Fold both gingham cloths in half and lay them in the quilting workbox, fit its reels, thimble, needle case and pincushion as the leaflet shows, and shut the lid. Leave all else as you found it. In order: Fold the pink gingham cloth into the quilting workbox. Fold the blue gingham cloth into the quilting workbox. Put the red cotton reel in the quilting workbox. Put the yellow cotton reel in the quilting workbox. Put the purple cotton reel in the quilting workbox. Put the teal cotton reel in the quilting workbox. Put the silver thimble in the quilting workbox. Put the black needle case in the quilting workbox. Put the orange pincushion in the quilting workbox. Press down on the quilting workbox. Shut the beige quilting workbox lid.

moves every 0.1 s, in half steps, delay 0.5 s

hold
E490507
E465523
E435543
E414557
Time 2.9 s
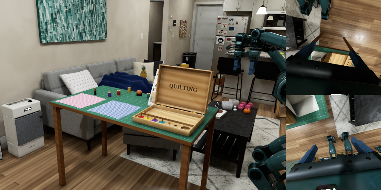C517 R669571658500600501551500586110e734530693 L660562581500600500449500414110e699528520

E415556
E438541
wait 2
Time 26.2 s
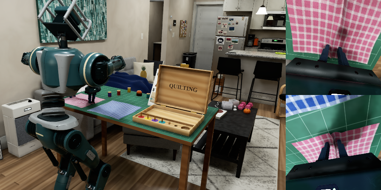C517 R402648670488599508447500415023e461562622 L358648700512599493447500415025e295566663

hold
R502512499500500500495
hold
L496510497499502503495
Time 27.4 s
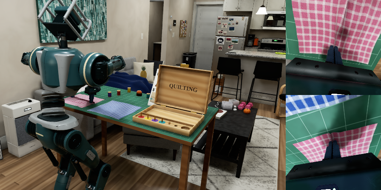C517 R402648670488599508447500415002e460562622 L358648700513599494447501415002e295567662

R513386498 L511388499
R514386498 L513386500
R517392499 L515392499
R515400499 L515402499
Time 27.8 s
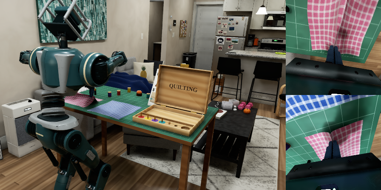C517 R403634670488599508447500415002e463554621 L358634699512599494447501415002e292564660

R513422500 L513424498e517480512
R511448499 L509448500e511480508
R506474499 L504474500e507490505
L501492502
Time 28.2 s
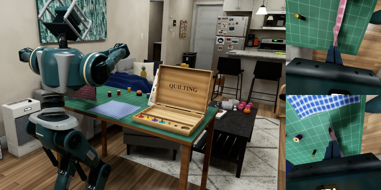C517 R406610670488599508447500415002e468542618 L361610699512599493447501415002e292560660

hold
hold
hold
hold
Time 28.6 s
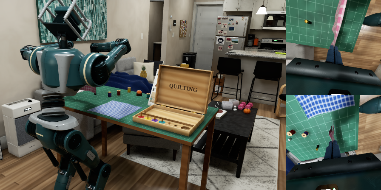C517 R408595670488599508447500415002e470534615 L363595699512599493447501415002e294556663

hold
hold
hold
hold
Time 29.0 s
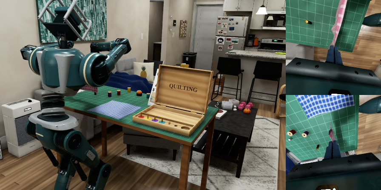C517 R408595670488599507447500415002e470534615 L363595699512599493447501415002e295556663

hold
hold
B500499500
B500496500
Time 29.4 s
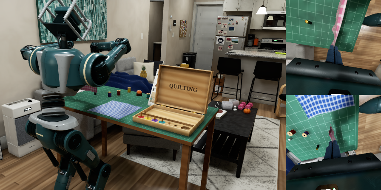C517 R408595670488599507447500415002e470534615 L363595699512599493447501415002e295556663

B500492500
B500488500
B499485500
B499482501
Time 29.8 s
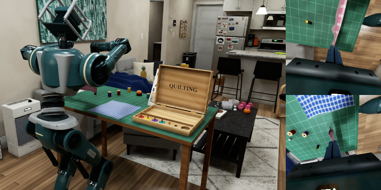C517 R408595670488599507447500415002e470534615 L363595699512599493447501415002e295556663

B500479501
B500475500
R503500501 B500472500
B499469500
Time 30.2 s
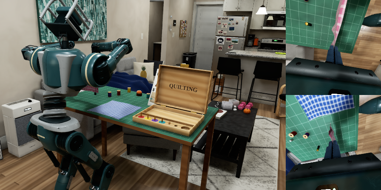C517 R411595668488599507447500415002e472534613 L367595697513599493447501415002e297556661

B499467501
B499465501
B500464501
B499462500
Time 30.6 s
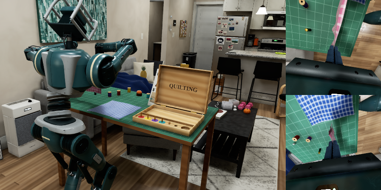C517 R419595663488599507447500415002e479534609 L374595693513599493447501415002e304556657

B499461500
B499460501
B500460501
B499459501
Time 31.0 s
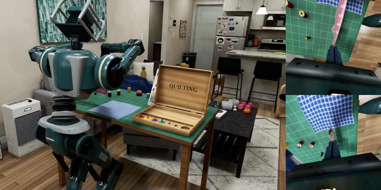C517 R431595656488599507448500415002e491534602 L386595685513599493447501415002e316556649

B499460501
B499460501
B500461500
B500463500
